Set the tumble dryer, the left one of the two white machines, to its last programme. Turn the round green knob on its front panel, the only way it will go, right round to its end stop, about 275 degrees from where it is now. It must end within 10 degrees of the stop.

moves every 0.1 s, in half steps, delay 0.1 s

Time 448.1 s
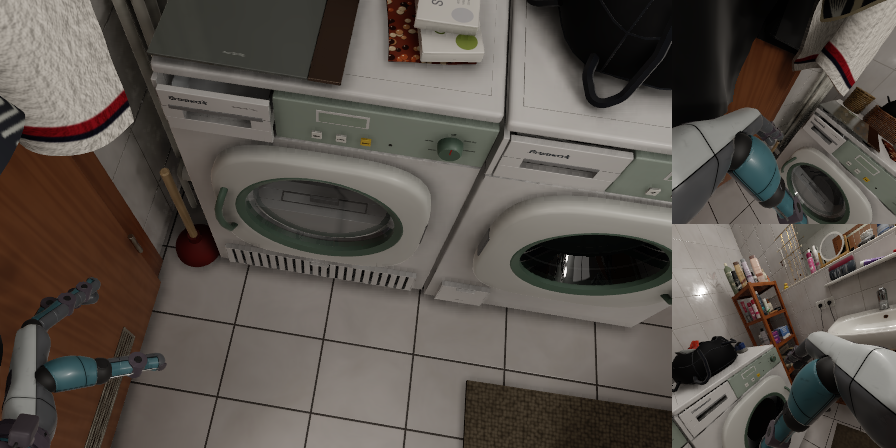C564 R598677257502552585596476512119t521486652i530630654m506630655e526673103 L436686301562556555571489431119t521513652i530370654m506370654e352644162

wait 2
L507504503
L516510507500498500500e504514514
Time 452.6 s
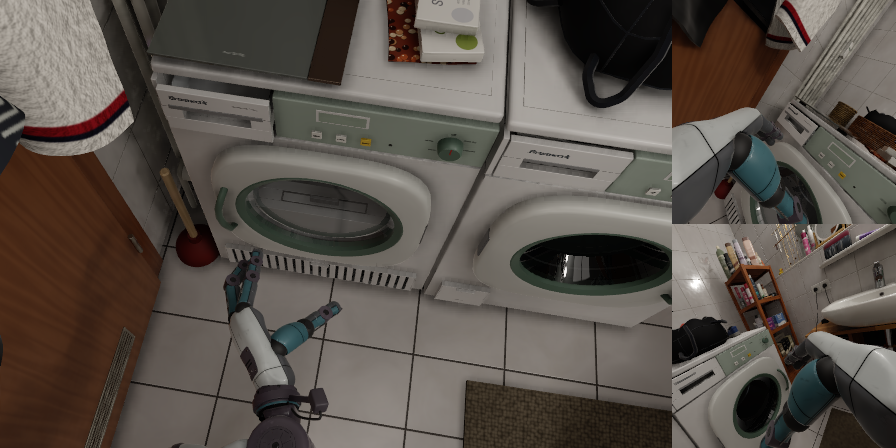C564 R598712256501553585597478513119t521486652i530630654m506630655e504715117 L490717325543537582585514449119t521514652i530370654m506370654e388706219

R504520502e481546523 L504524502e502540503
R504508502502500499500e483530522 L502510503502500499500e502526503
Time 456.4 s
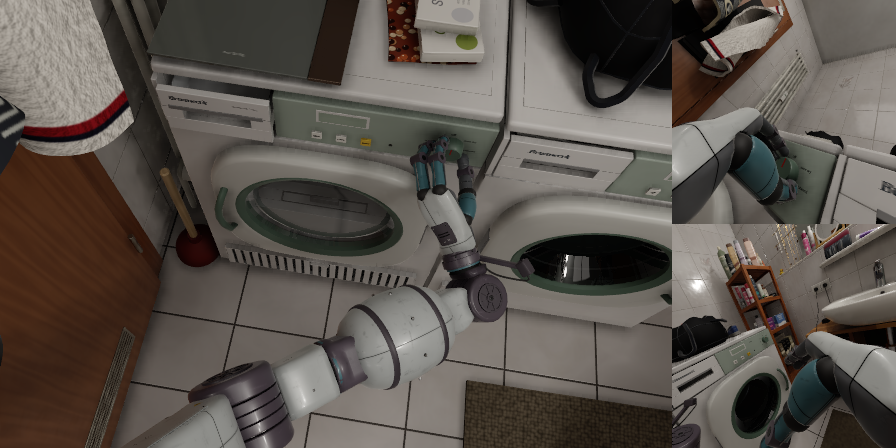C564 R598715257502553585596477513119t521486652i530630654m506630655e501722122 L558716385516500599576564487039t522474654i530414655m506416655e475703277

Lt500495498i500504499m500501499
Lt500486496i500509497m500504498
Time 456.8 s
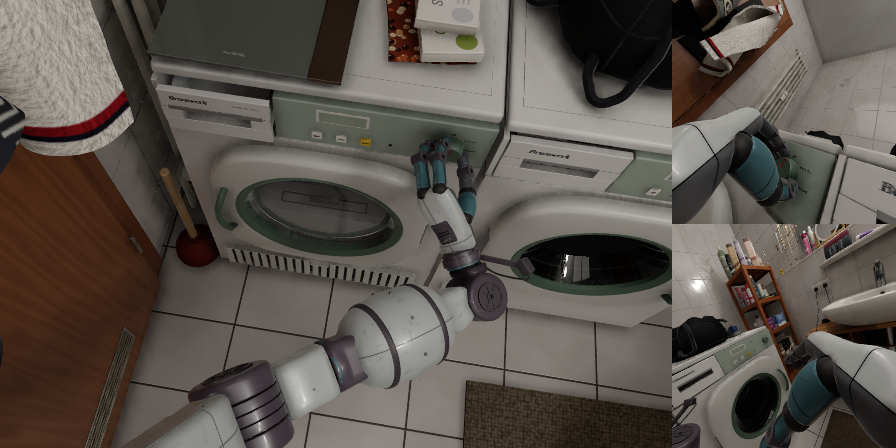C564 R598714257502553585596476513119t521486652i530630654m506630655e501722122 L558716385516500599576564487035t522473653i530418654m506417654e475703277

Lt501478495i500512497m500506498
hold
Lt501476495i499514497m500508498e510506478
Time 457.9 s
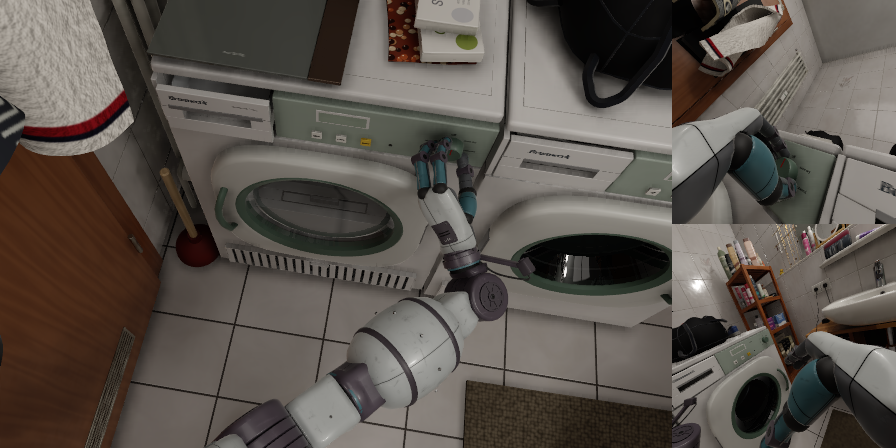C564 R598714257502553585596476513119t521486652i530630654m506630655e501721122 L558715385516500599576564487033t521472653i530419654m505418654e483706263

L502502499505500535500
L500502500509500558500
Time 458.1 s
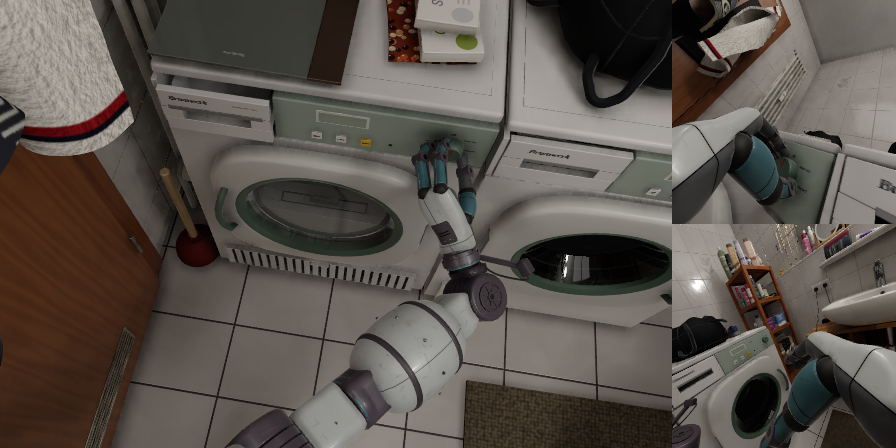C564 R598714257502553585596476513119t521486652i530630654m506630655e501721122 L558715385516501599573567487033t521472653i530418654m505417654e485706260

L502502499514500576500
L502502499515500587500
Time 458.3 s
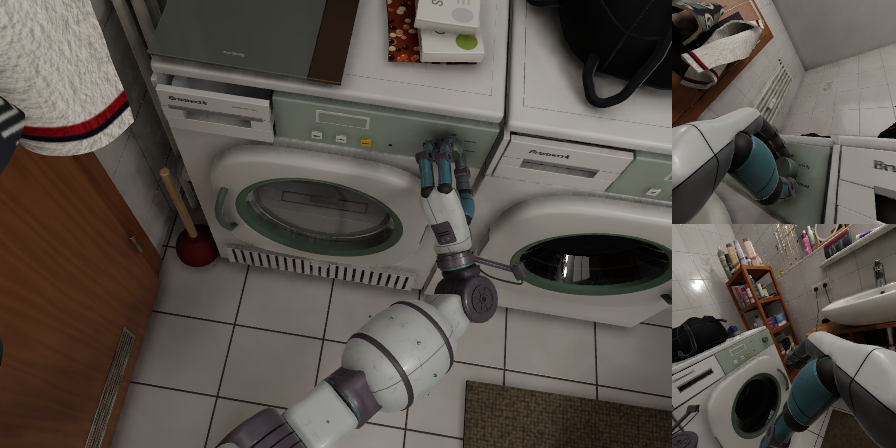C564 R598715257502553585596476513119t521486652i530630654m506630655e501721121 L558716385516501599559580490033t522472653i530418654m505417654e481708261

L503502501515502589500
L503504501515502589500
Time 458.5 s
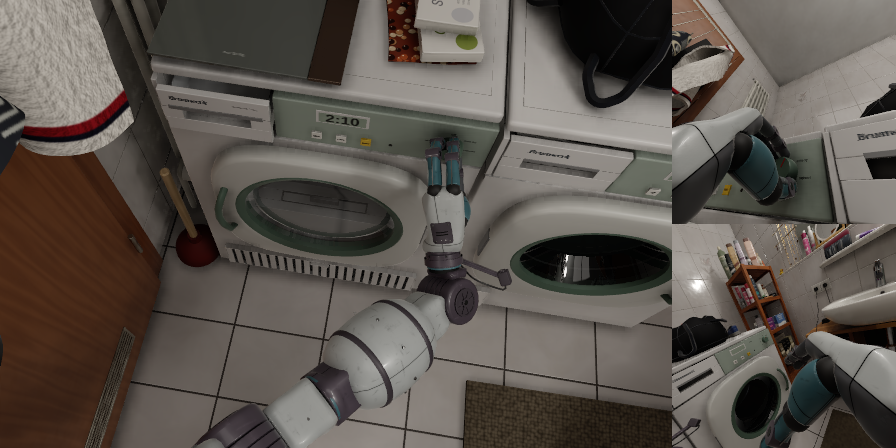C564 R598715257501553585596477513119t521486652i530630654m506630655e501721121 L558716385515501599532595495033t521472653i530418654m505417654e473710263

L502504499515502589500
L502504499515504589500
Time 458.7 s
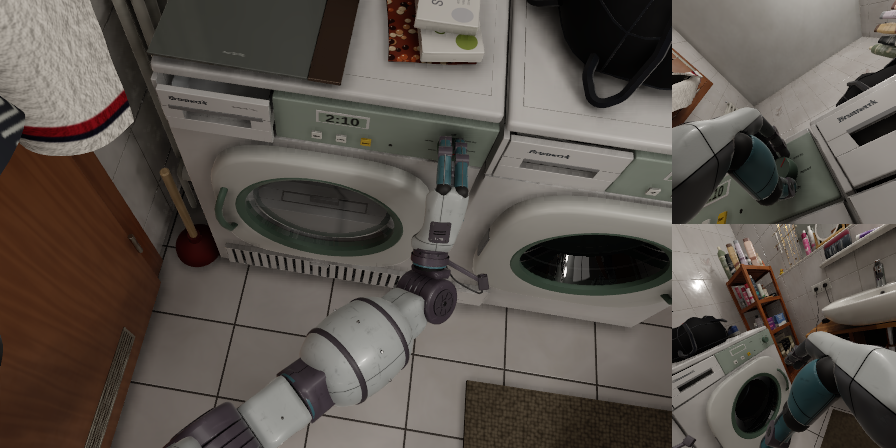C564 R598714257501553585596476513119t521486652i530630654m506630655e501721121 L559716385515501599501600499033t521472653i530419654m505417654e464712264

L500504500515504589500
L500504500515504589500
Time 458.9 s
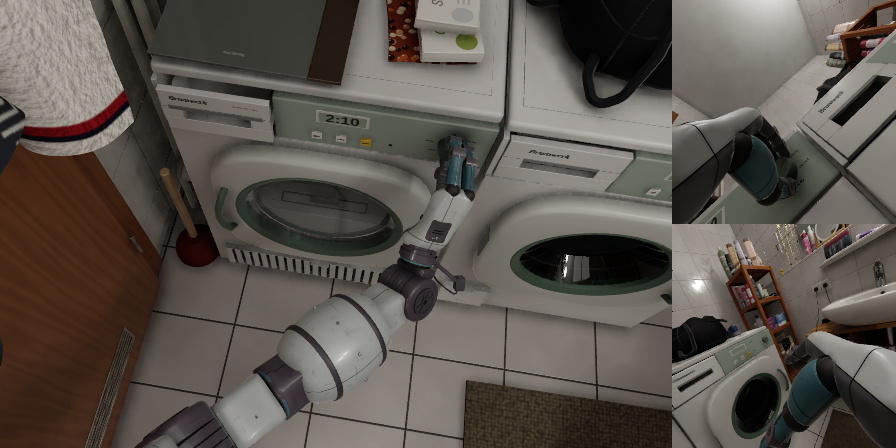C564 R598714257501553585596476513119t521486652i530630654m506630655e501721121 L559717385515500599462592506033t521472653i530419654m505417654e450714264

L500502500513502590500
L500502500513502590500
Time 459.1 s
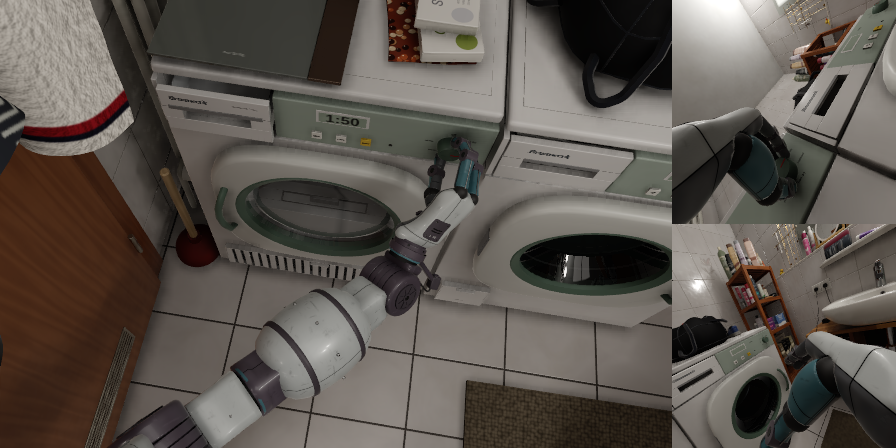C564 R598714257501552585596476513119t521486652i530630654m506630655e501721121 L559717385515500599441580509033t521472653i530419654m505417654e446714264

L500502500513502590500
L500502500514502588500
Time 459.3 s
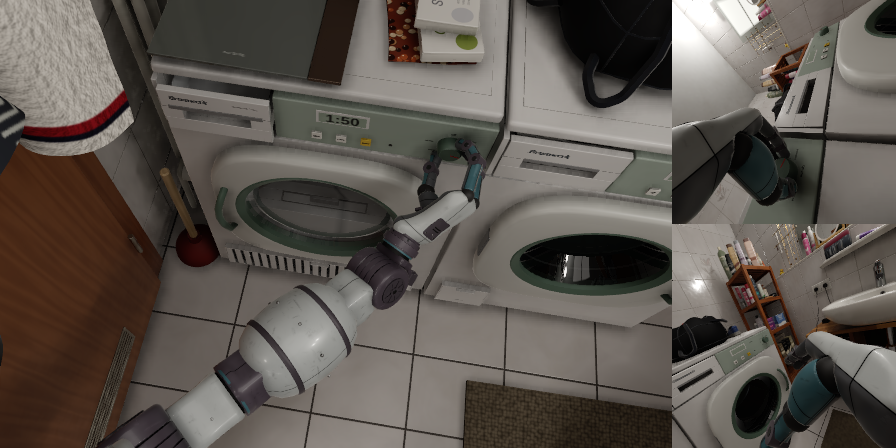C564 R598714257502552585596476513119t521486652i530630654m506630655e501721121 L558718385515500599414549513033t521472653i530419654m505418654e440716261

L500502500514502588500
L500502500512502589500
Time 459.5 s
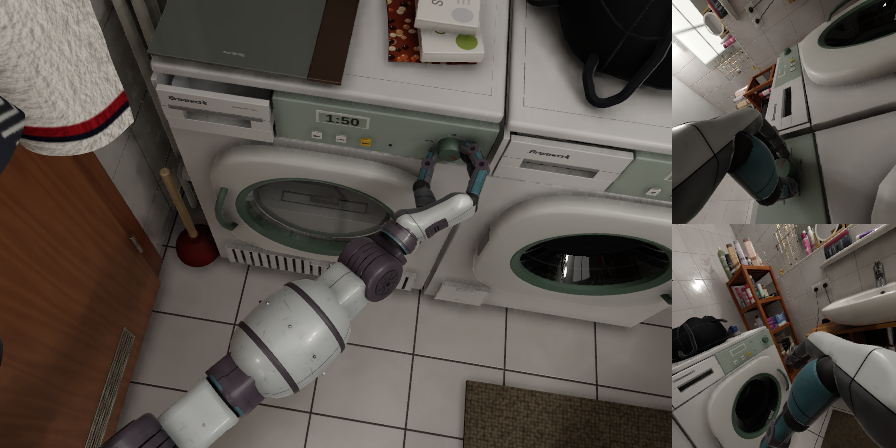C564 R598714257502552585596476513119t521486652i530630654m506630655e501721121 L558718385516499599405527515033t521472653i530419654m505418654e441716259

L500502500512500589500
L500502500511500587500e540498504
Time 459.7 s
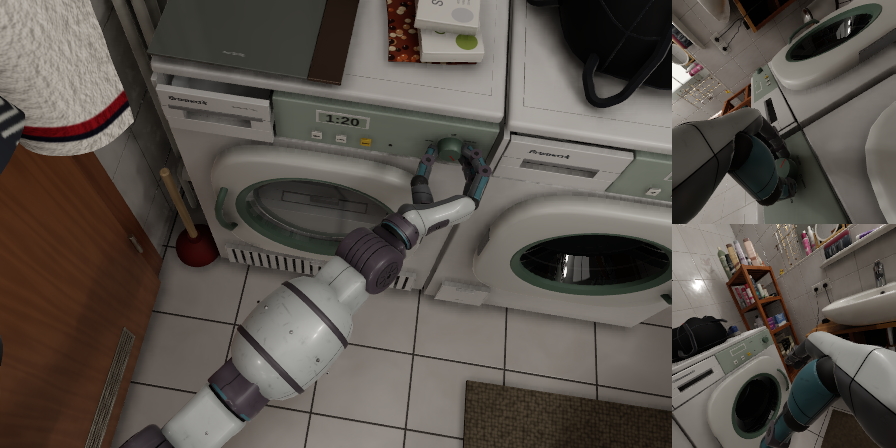C564 R598714257502552585596476513119t521486652i530630654m506630655e501721121 L557718385517499599402487516033t521472653i530419654m505418654e447718254

L500500500511500587500e504486549
L500500500512498589500e498478569
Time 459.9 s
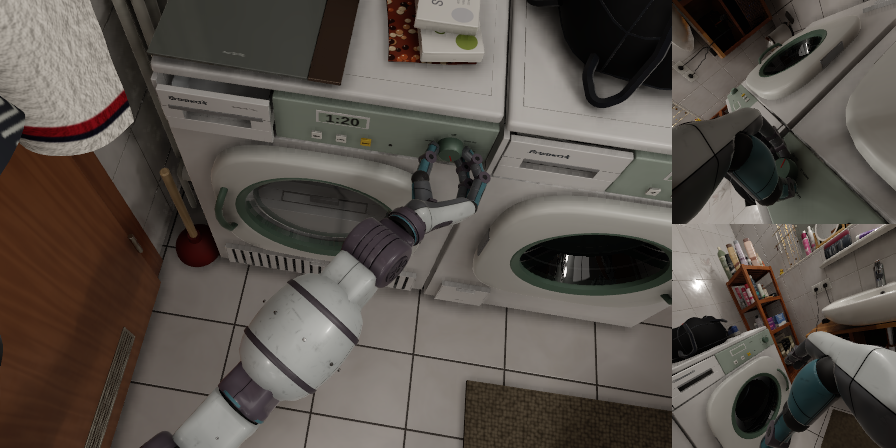C564 R598715257502553585596476513119t521486652i530630654m506630655e501721122 L557718385517499599411457515033t521472653i530419654m505418654e447717259

L500500500512498589500
L500498500512498589500
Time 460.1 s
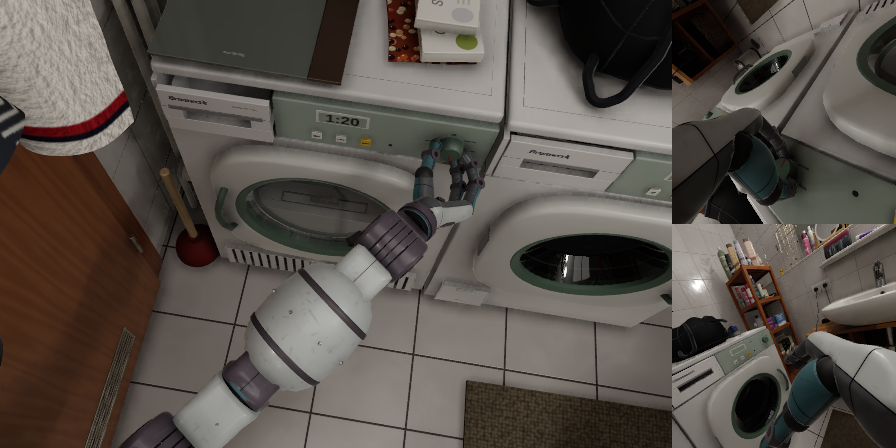C564 R598714257502553585596476513119t521486652i530630654m506630655e501721121 L557718385517499599424436513033t521472653i530419654m505418654e447715262

L500498500512498589500e539474556
L500498500512498589500
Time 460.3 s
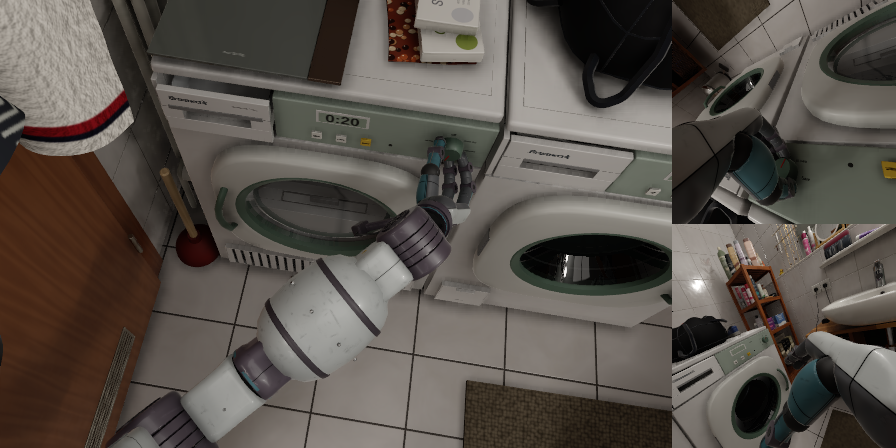C564 R598714257502553585596476513119t521486652i530630654m506630655e501721121 L556718386517499599448415508033t521472653i530419654m505418654e449713269

L502498499512498589500
L503498501514498588500e550466547
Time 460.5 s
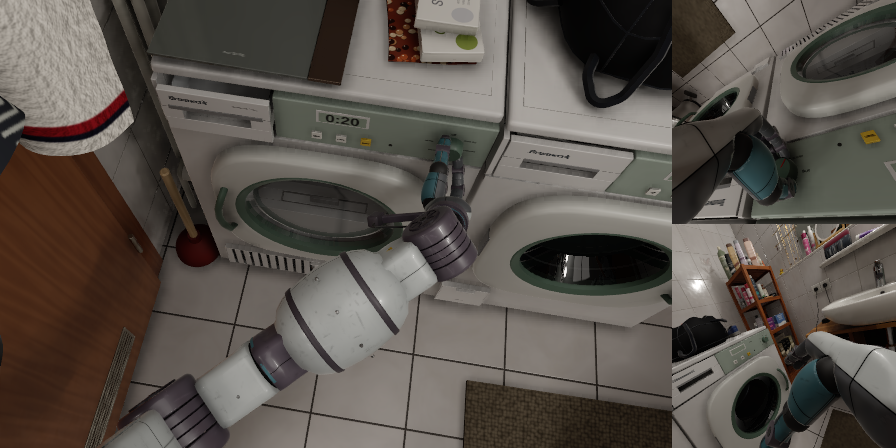C564 R598715257502553585596477513119t521486652i530630654m506630655e501722122 L556718386517500599477403503033t521472653i530419654m505418654e453710274

L503498501514498588500
L503498501511498580500
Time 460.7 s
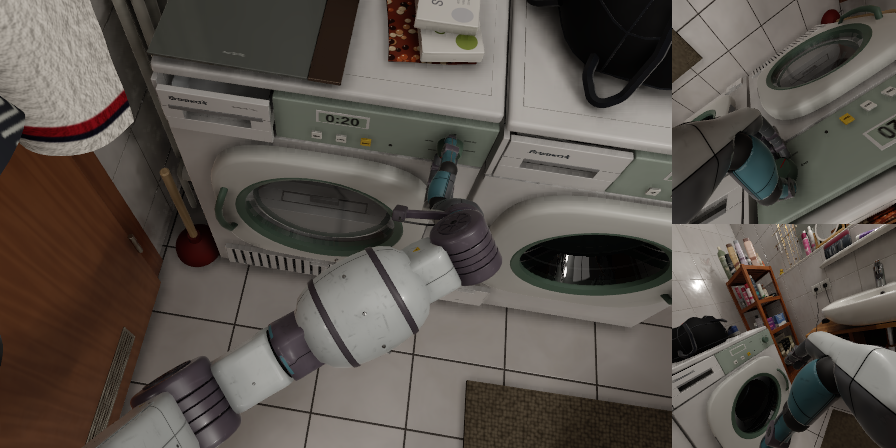C564 R598714257502553585596476513119t521486652i530630654m506630655e501722122 L556717386517500599509400498033t521472653i530419654m505418654e457707279

L503498501510498571500
L503498501509500560500
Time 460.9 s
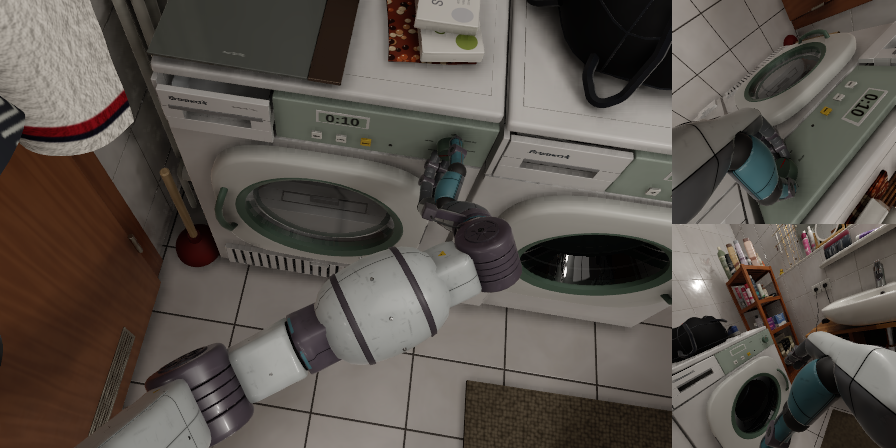C564 R598714257502553585596476513119t521486652i530630654m506630655e501721122 L555717386516500599538408493033t521472653i530419654m505418654e462703283

L503500501507500550500
L503500501506498536500t503476493i500512496m501508497
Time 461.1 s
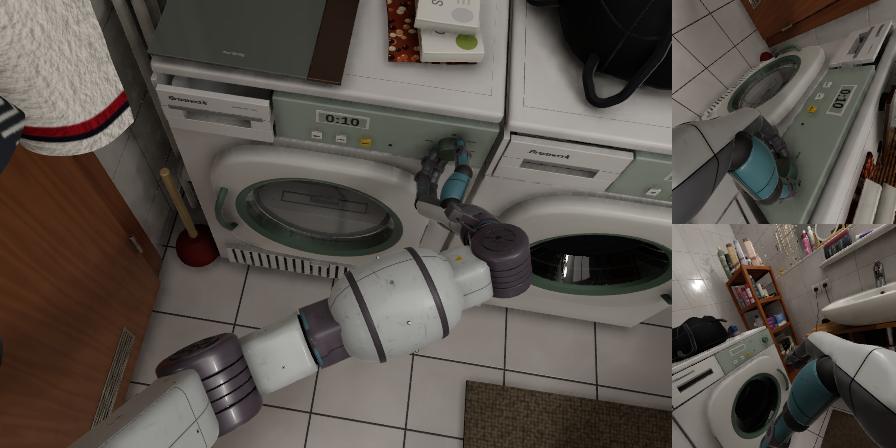C564 R598715257502553585596476513119t521486652i530630654m506630655e501721122 L556717386517500599557419490033t521472653i530419654m505418654e465701286

L503500501504498526500
L503502501502500515500
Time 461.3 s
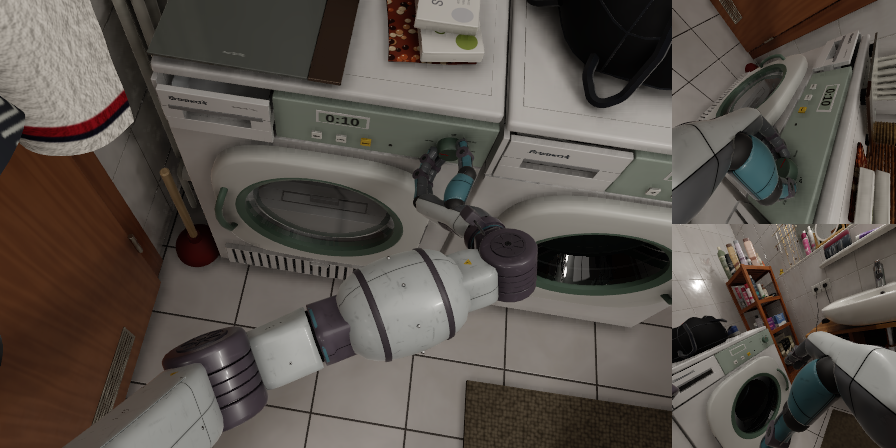C564 R598714257502553585596476513119t521486652i530630654m506630655e501721122 L556716386516500599570429488033t522472653i530418654m505418654e468699288

hold
L500500500
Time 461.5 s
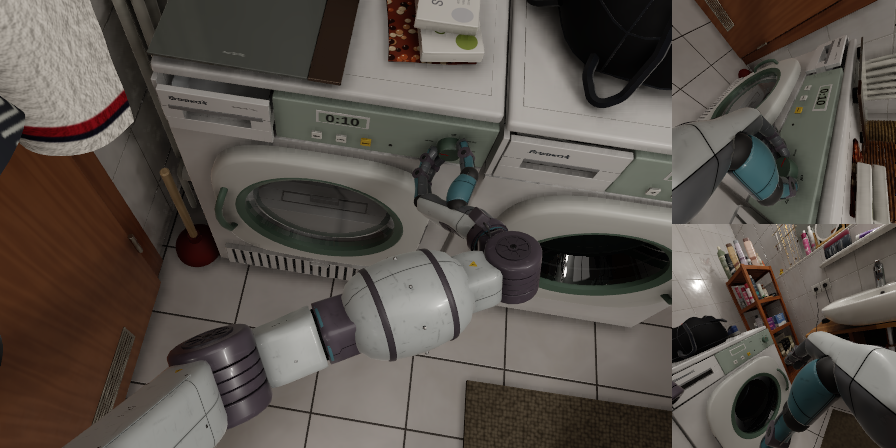C564 R598715257502553585596477513119t521486652i530630654m506630655e501721122 L556717386516500599573432488033t524471653i530418654m506418654e468698288

Lt499477494i499514496
Lt499481496i499511497m501506498
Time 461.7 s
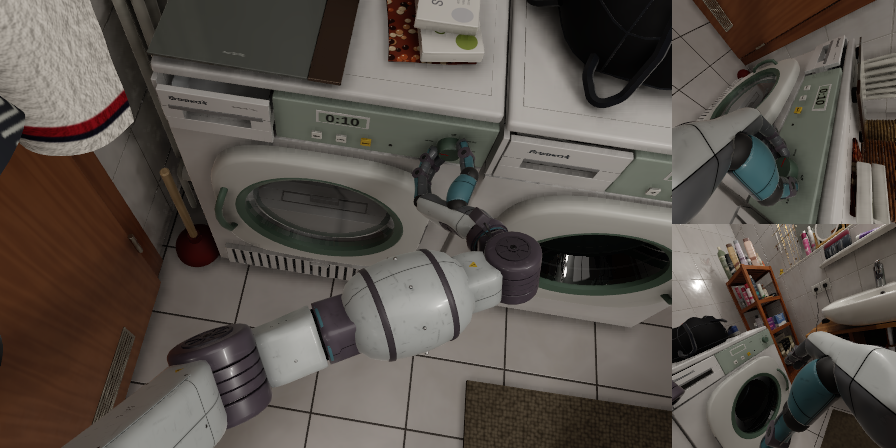C564 R598714257502553585596476513119t521486652i530630654m506630655e501721122 L556716386516500599573432488033t524472653i529418654m506418654e468698288

L501500497t499493499i500504499m500502499
L499500494t500501500i501500500m500499500
L498500489i501499500
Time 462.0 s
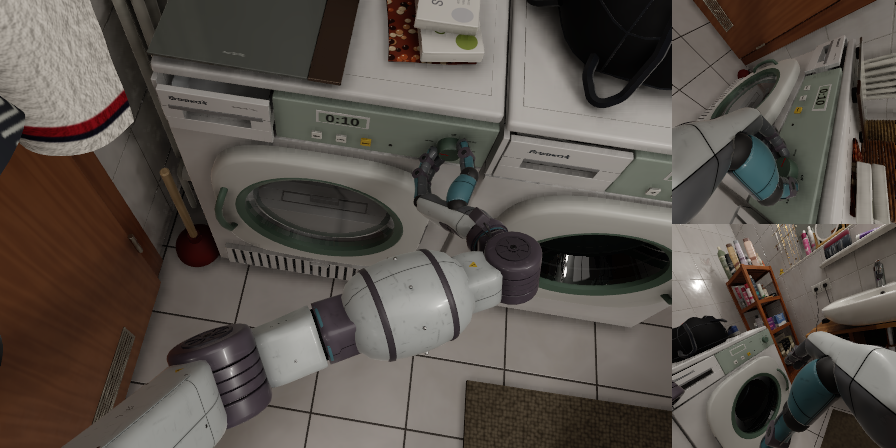C564 R598714257502553585596476513119t521486652i530630654m506630655e501721121 L556716385516500599573432488035t524473653i530417654m505417654e468699288

L498500485
L497500476t500500499i500499500m500499500
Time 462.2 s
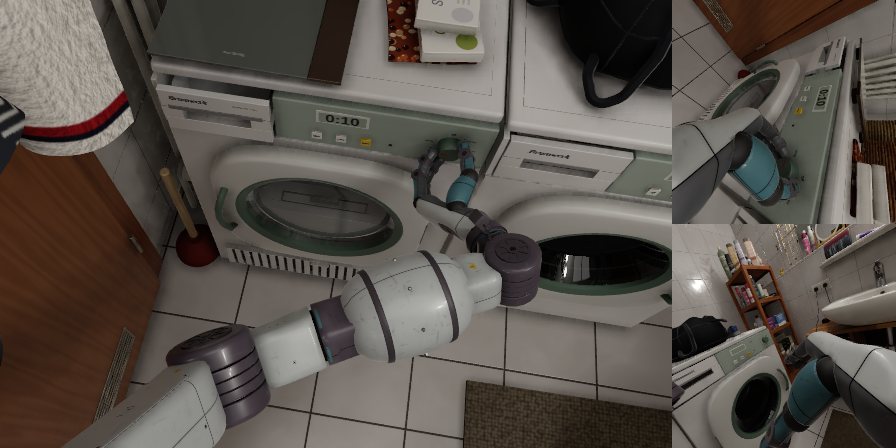C564 R598715257502553585596476513119t521486652i530630654m506630655e501721121 L556717384516500599573432488037t525474653i530416654m505416654e467699288

L495500465t500502500i500497500m500498500
L492502449498500489500t499506500i499492500m500492500
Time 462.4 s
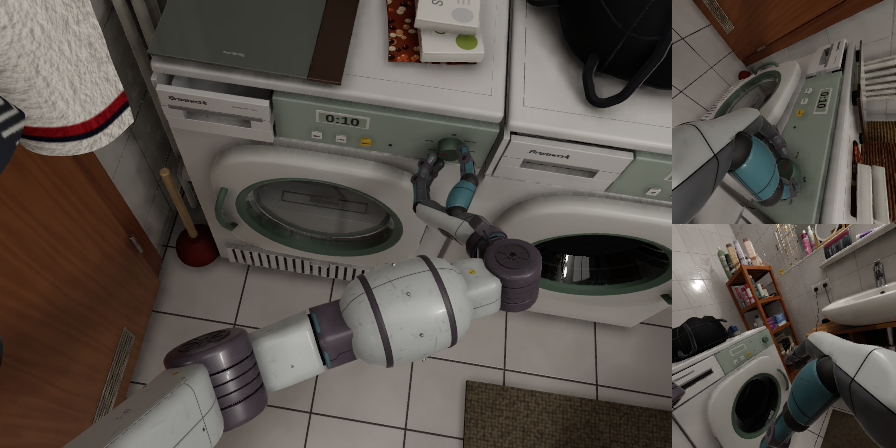C564 R598714257502553585596476513119t521486652i530630654m506630655e501721121 L555716382516500599573432488037t525473653i530416654m505416654e467700287

L490500434496500479500t498508500i499489500m500488500
L487500421496500470500t498510500i500488500m500487500e465538451
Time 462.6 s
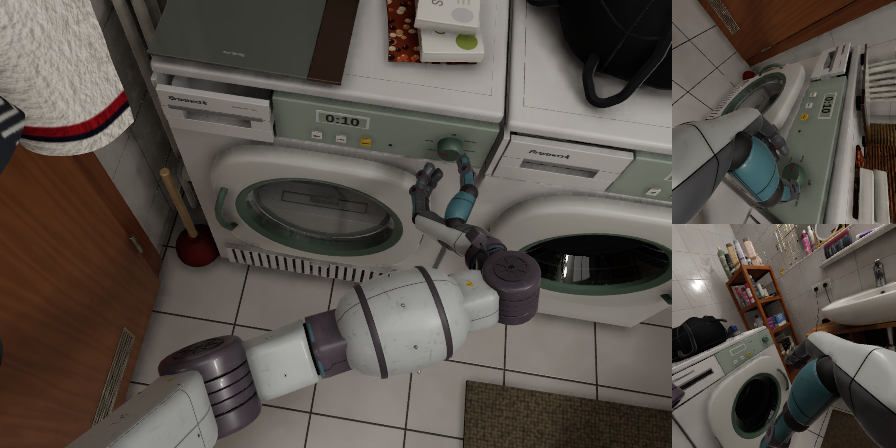C564 R598715257501553585596477513119t521486652i530630654m506630655e501721121 L554717374517501599568427489049t524478653i530409654m505409654e462703283

L487500417495498465500t498510500i500489500m500488500
L485500418496498463500t498511500i500489500m500489500
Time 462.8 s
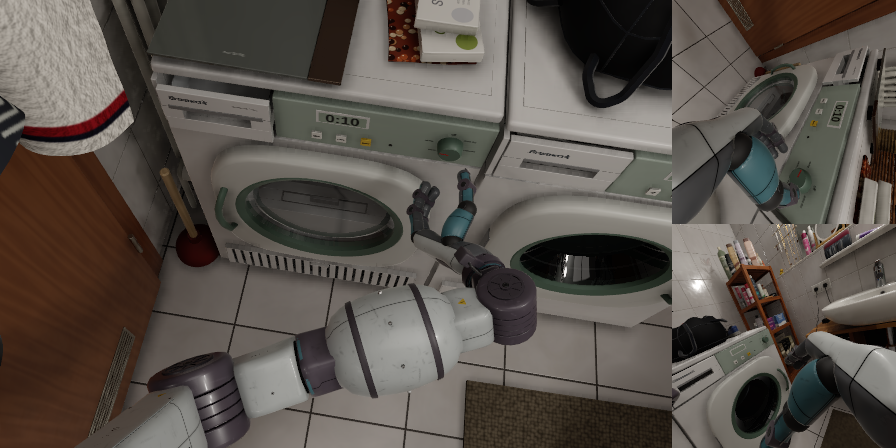C564 R598715257501553585596476513119t521486652i530630654m506630655e501721121 L553717367517501599561421490059t523483653i530403654m505403654e461705280

L489498425496500463500t499511500i500489500m500489500
L490500438495500465500i500491500m500492500
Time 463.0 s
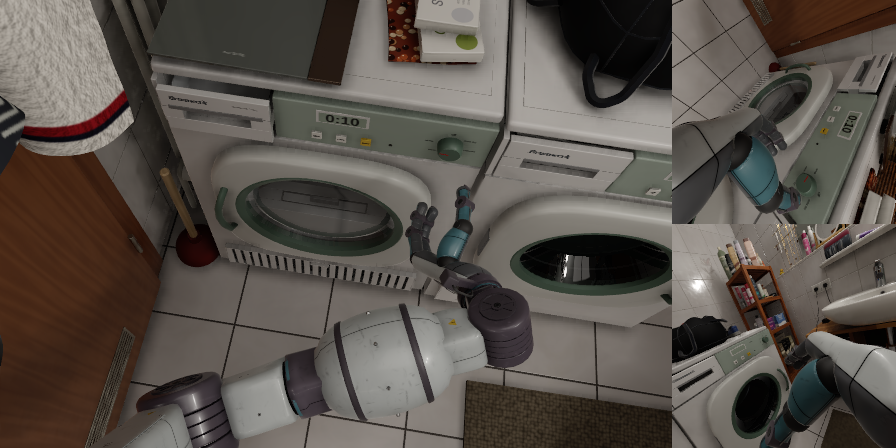C564 R598714257501552585596476513119t521486652i530630654m506630655e501722121 L551716359516500599549413492073t522489653i530396655m505396654e457709275

L494500455496500470500t500504500
L495500477499498482500
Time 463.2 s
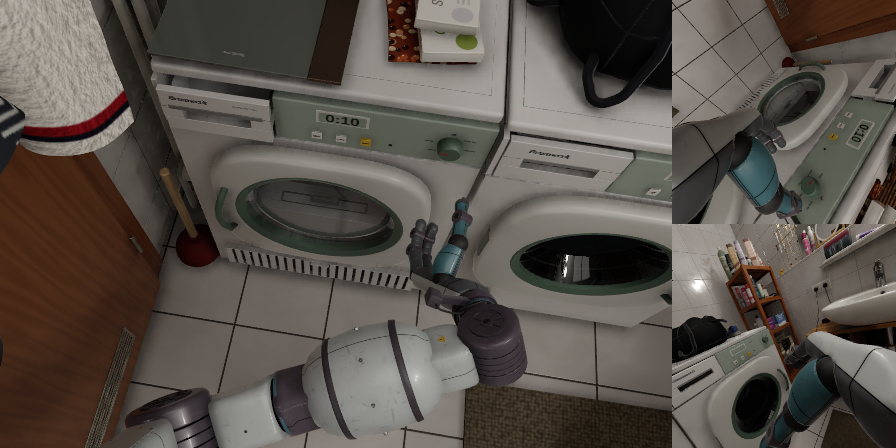C564 R598714257501552585596476513119t521486652i530630654m506630655e501722121 L550716352517501599536407494084t521495653i530390655m505390654e452713268

hold
L500500500500500500500
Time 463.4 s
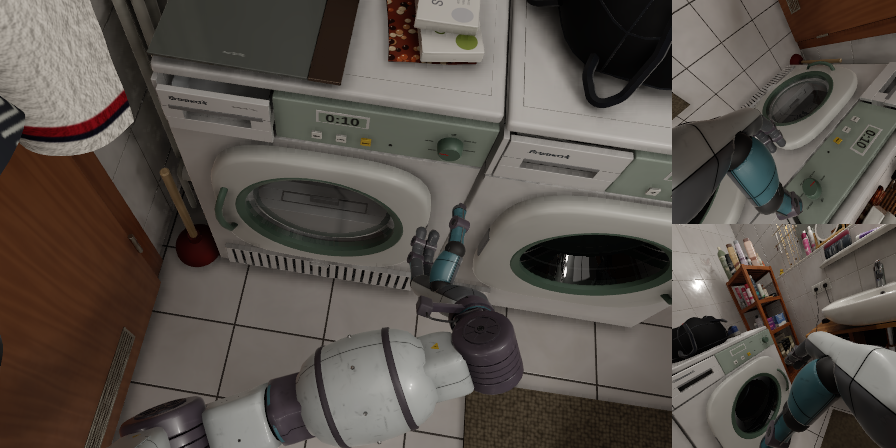C564 R598714257502553585596476513119t521486652i530630654m506630655e501722121 L550716351516500599534406495085t521495653i530389654m505390654e451713267

hold
hold
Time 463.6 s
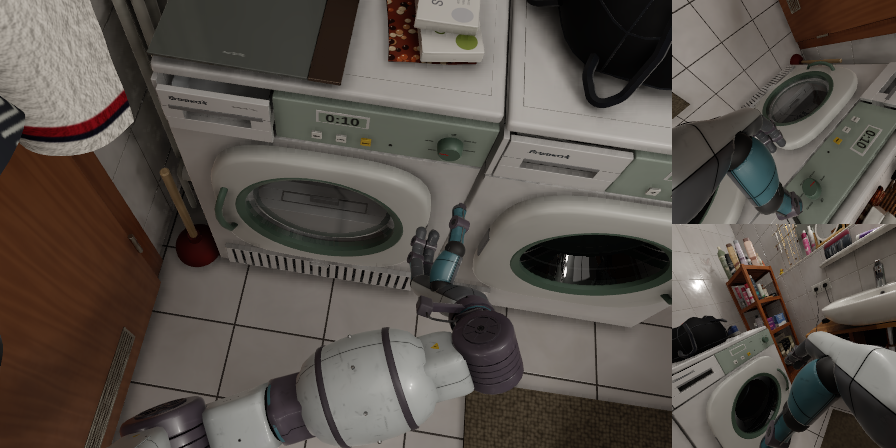C564 R598714257502553585596476513119t521486652i530630654m506630655e501722121 L550716351516500599534406495085t521495653i530389654m505390654e451713267

hold
hold
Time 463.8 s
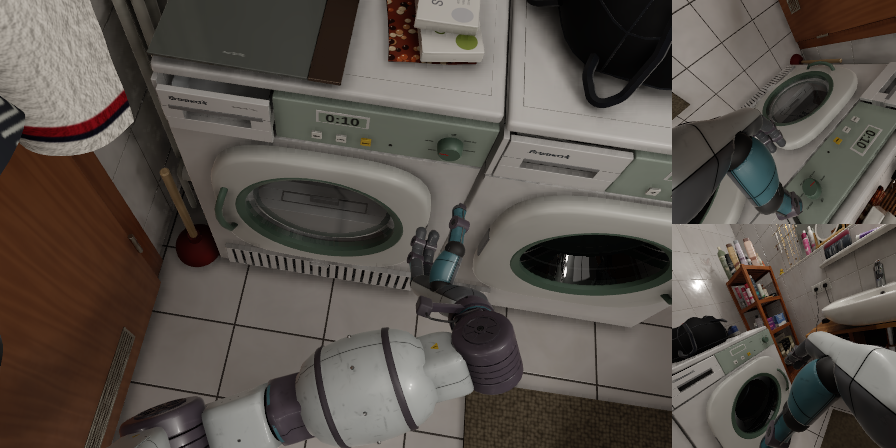C564 R598714257502553585596476513119t521486652i530630654m506630655e501722121 L550716350516500599534406495085t521495653i530389654m505390654e451713267

hold
hold
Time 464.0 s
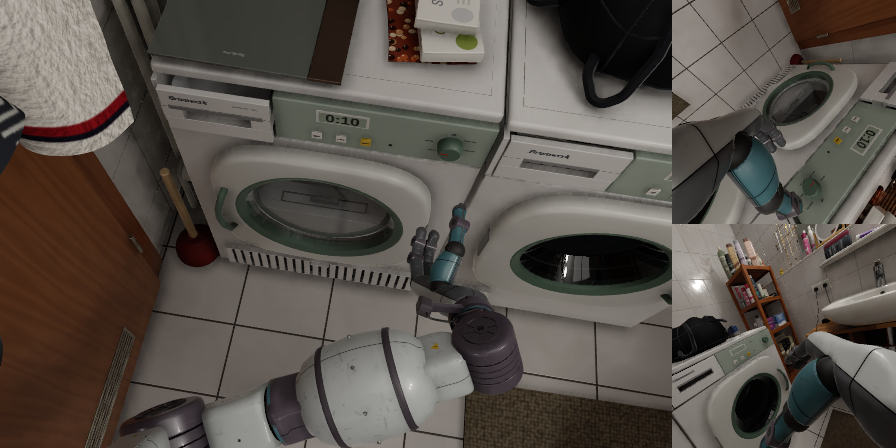C564 R598714257502553585596476513119t521486652i530630654m506630655e501722122 L550716351516500599534406495085t521495653i530389654m505390654e451713267

hold
hold
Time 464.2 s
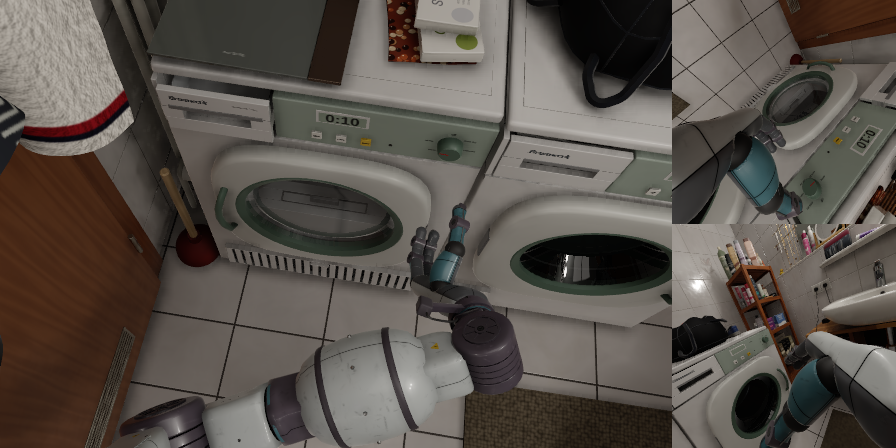C564 R598714257502553585596476513119t521486652i530630654m506630655e501722122 L550716351516500599534406495085t521495653i530389654m505390654e451713267

done
